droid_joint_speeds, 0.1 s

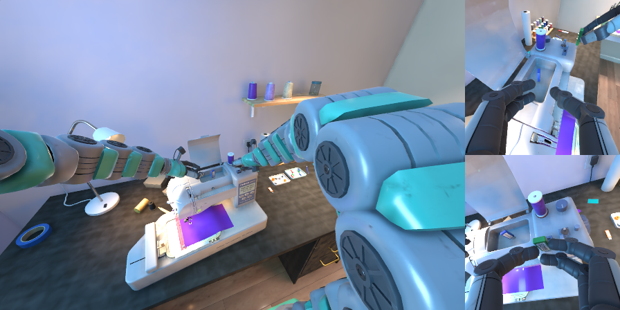R joints 16 -3 -5 33 66 11 31, 562 -229 350, 68 18 -71, 2 -97 -23, 6, tips 0 -13 130, 12 16 130, -12 3 129. L joints -11 3 12 29 41 12 -3, 580 -40 350, 36 -73 -59, -90 -44 0, 22, tips 0 20 145, 12 -19 146, -12 -19 146. Camera 36 -26 763, 81 -25 -53, -29 -96 0

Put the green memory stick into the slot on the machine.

[0.04, 0.07, 0.41, 0.03, 0.21, -0.15, -0.84, 1.00, 0.000, 0.000, 0.000, 0.000, 0.011, 0.007, 0.000, 0.000, 0.000, 0.00, 0.00, 0.00, 0.00, 0.00, 0.00, 0.00, 0.82, 0.000, 0.000, 0.000, 0.000, 0.000, 0.000, 0.000, 0.000, 0.000]
